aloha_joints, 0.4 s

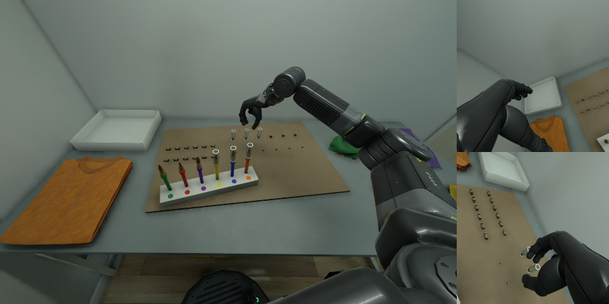R joints 73 52 -58 89 75 -68 5, 575 -266 982, 0 2 -100, 88 47 0, 28, tips 15 25 124, 24 68 125, 6 69 126, -10 40 66, -21 39 60. L joints 121 17 -52 59 63 -115 33, 524 152 1371, 0 0 -100, -100 0 0, 96, tips 15 12 123, 21 -106 124, 4 -106 125, -13 -107 122, -28 -104 102. Torso joints 285. Base. Head -17 44. Camera 94 -25 1376, 66 -21 -72, -29 -96 1
[2.114, 0.302, -0.907, 1.038, 1.097, -2.009, 0.582, 1.00, 0.015, 0.012, 0.123, 0.021, -0.106, 0.124, 0.004, -0.106, 0.125, -0.013, -0.107, 0.122, -0.028, -0.104, 0.102, 1.271, 0.903, -1.012, 1.555, 1.308, -1.194, 0.083, 0.29, 0.015, 0.025, 0.124, 0.024, 0.068, 0.125, 0.006, 0.069, 0.126, -0.010, 0.040, 0.066, -0.021, 0.039, 0.060, 0.285, 0.000, 0.000, 0.000, -0.298, 0.763]

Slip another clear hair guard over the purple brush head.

[2.111, 0.303, -0.907, 1.041, 1.098, -2.009, 0.583, 1.00, 0.015, 0.012, 0.123, 0.021, -0.106, 0.124, 0.004, -0.106, 0.125, -0.013, -0.107, 0.122, -0.028, -0.104, 0.102, 1.233, 0.835, -1.013, 1.231, 1.272, -1.087, -0.053, 0.30, 0.015, 0.025, 0.124, 0.024, 0.068, 0.125, 0.006, 0.069, 0.126, -0.010, 0.040, 0.066, -0.021, 0.040, 0.060, 0.286, 0.000, 0.000, 0.000, -0.299, 0.763]
